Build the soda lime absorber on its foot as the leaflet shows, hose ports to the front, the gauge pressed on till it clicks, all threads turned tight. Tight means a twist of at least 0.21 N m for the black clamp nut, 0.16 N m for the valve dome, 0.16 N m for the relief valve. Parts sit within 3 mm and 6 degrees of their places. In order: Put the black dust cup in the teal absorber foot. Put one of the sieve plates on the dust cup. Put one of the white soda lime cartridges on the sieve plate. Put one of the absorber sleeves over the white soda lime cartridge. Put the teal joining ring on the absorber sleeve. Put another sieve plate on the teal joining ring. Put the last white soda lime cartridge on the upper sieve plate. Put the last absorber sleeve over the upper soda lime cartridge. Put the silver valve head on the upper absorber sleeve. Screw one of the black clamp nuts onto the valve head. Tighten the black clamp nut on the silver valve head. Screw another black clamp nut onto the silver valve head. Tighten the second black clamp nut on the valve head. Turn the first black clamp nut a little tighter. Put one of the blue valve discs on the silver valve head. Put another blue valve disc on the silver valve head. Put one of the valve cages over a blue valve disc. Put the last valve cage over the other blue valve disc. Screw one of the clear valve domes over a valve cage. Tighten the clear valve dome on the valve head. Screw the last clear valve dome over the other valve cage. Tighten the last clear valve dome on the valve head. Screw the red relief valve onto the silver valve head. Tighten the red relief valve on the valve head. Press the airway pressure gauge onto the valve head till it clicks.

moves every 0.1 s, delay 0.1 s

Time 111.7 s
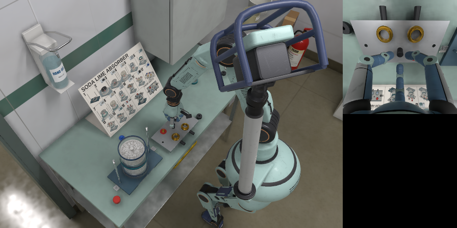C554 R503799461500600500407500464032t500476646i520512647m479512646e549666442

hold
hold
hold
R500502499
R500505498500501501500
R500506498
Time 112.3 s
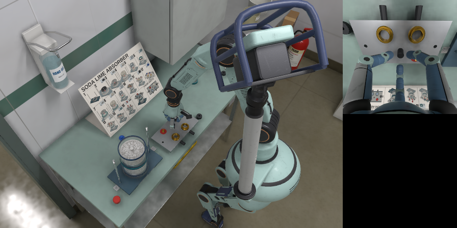C554 R503800460500600500407500464034t500475646i522513647m478513646e549666442

R500505499
R500505500
R500506500
R500506500
R500506500
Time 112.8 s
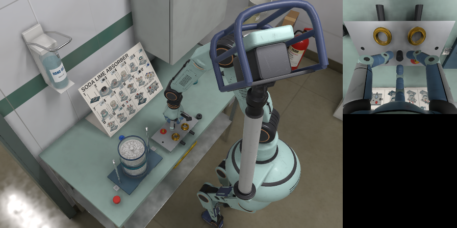C554 R503803460500600500407500464034t500475646i522513647m478513646e546668443

R500506500
R500505500
R500503500
hold
hold
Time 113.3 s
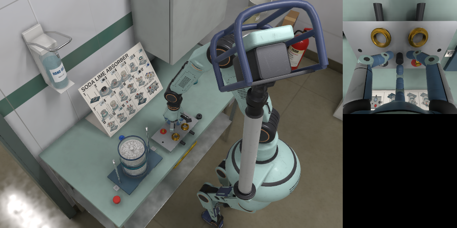C554 R503805460499600500407500464034t500475646i522513647m478513646e545669444

Rt500503500i497498500m503498500
Rt500504500i496498500m504498500
Rt500504500i496498500m504497500
Rt500504500i496497500m504497500
Rt500504500i496497500m504497500
Rt500504500i496497500m504498500
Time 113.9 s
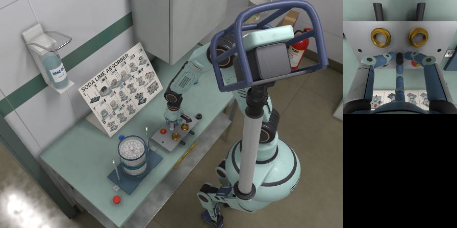C554 R503805460499600500407500464021t500482646i516509647m484509647e545669444

Rt500504500i495498500m505498500
Rt500504500i495498500m501500500
Rt500502501i495498500
Rt500503498i495497497m507496497
Rt500516491i480488486m523487486
Rt500524485i471483476m532482476
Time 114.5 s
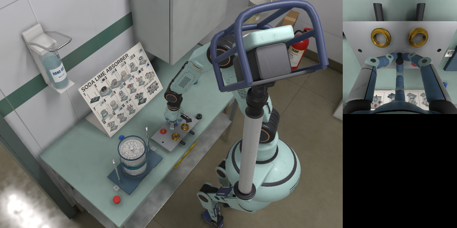C554 R503805460499600500407500464012t500486646i511507646m487508647e545669444

hold
Rt500523486m530482476
Rt500523485i471484476m530482475
Rt500524485i470483475m531481474
hold
Rt500525484i469483474m532480473
Ri468482473m533480472
Rt500526483i468482472m533479471
Rt500526482i467482471m534479470
R500498500t500527482i467481470m534479469
Rt500527481i466481469m535478468
hold
Rt500528480i465481467m536478466
R500495500t500529479i464480466m536477465
R500486500i464480465m537477464
R500477500
R501471499
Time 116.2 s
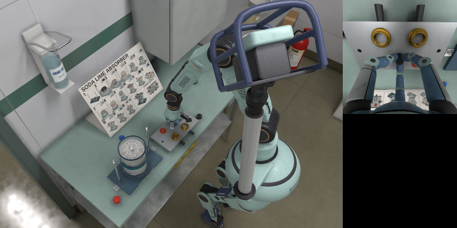C554 R503802460499600500407499464011t500487645i511506646m488507646e548666442

R502465495
R505463489499500499500
R508464482
R509465476
R509466472499500499500
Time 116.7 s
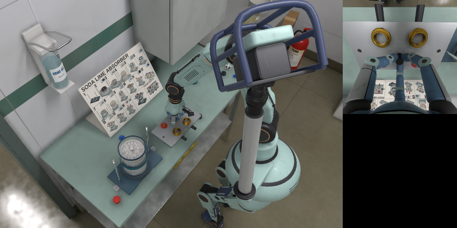C554 R505785454499600500407499464010t500487645i511506646m488507646e563658434

R507466470499500498500
R503465470498500498500
R497465471498500498500
R492466471498500498500
R487467472
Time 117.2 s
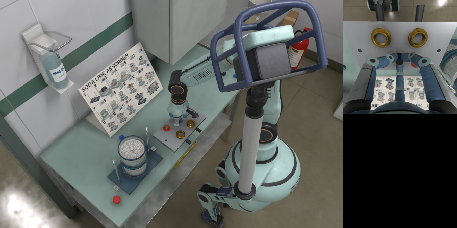C554 R507767438502600499407501464010t500487645i511506646m488507646e576654429

R482468473498500498500
R477470474498500498500
R473472474498500498500
R470475475
R468478477498500499500t500530479m536476465
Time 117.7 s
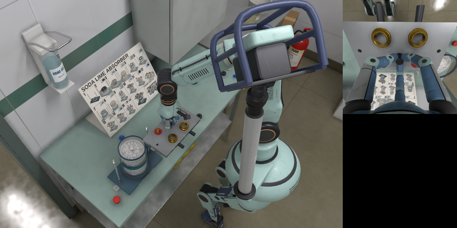C554 R496751423505600497407503464010t500487645i511506646m488507646e571655428

R465482479498500499500
R462485481498500499500
R460489485498500499500
R459492488498499499500
R458495490
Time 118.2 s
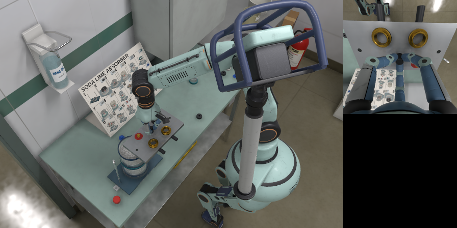C554 R475744413507600494407504464010t500487645i510506646m488507646e552661425

R460498492499500499500
R466501495
R474505497
R484508498
R492508499
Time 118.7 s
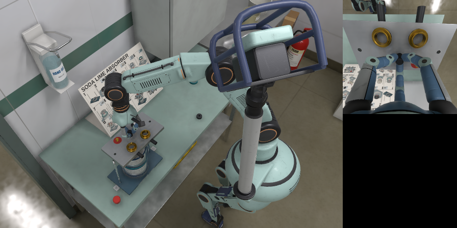C554 R457746410508599494407505464010t500487645i510506646m487507646e536671422

hold
R500498500
hold
hold
hold
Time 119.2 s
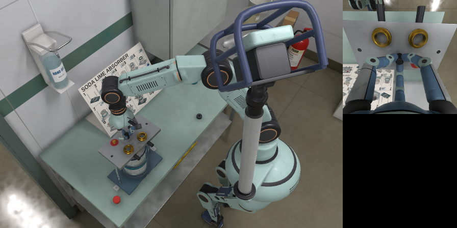C554 R455748410508599493407505464010t500487645i510506646m487507646e535671422

hold
R501498501
hold
R501497500
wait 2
R502500500501498502500
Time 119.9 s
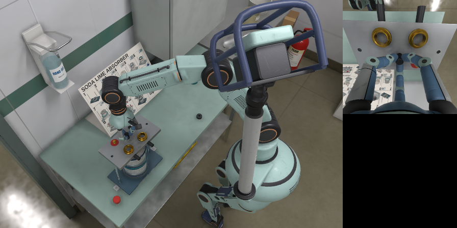C554 R455748410508599494407505464010t500487645i510506646m487507646e535671422

R503502499502497504500
R503500499
hold
hold
hold
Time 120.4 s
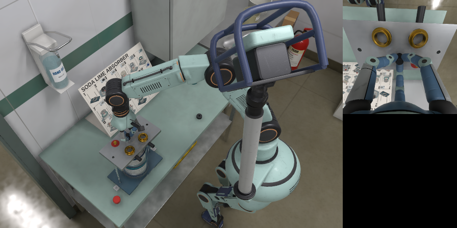C554 R456750409504600496408502461010t500487645i510506646m487507646e538670422

R500498500500499500500
R500498499501499500500
R500499499
R500500500
R500502501
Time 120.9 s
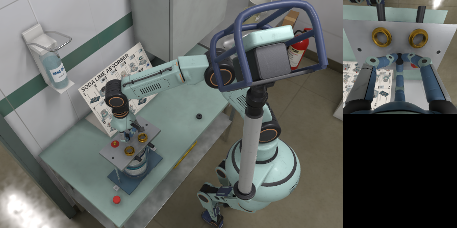C554 R456751409504600497408502460010t500487645i510506646m487507646e537670422

R501503501
R501505500
R500497500
hold
hold
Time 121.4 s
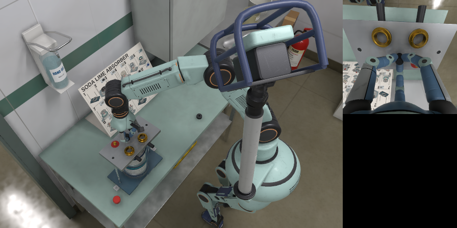C554 R455751409504600497408502460010t500487645i510506645m487507646e537670422

hold
hold
R501498500
hold
hold
R501499500
R501500500
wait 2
R501499500
R501498500
R500498500
R500497500
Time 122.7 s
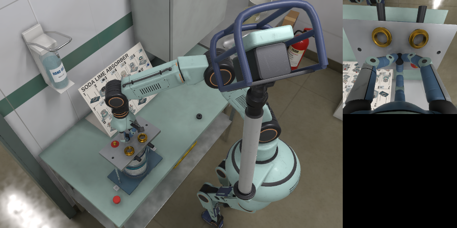C554 R456751409504600497408502460010t500487645i510506645m487507646e537670422

R501497501
hold
R500499501
hold
R500500500t499530478i465479466
hold
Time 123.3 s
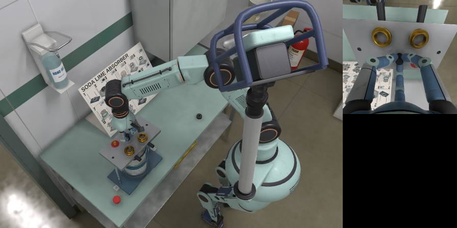C554 R456751410504600497408502460010t500487645i510506645m487507646e537670422

R501498499t499530478
Rt499530478
R501498498t499530478
R501497498t499530478
R499497498t499530478
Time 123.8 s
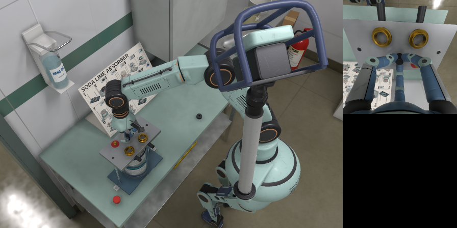C554 R456751409504600497408502460010t500487645i510506645m487507646e537670421

Rt499530478m537477465
R499496501t499530479
Rt499530479
R501497501t499530479
R501499500t499530478i466479467
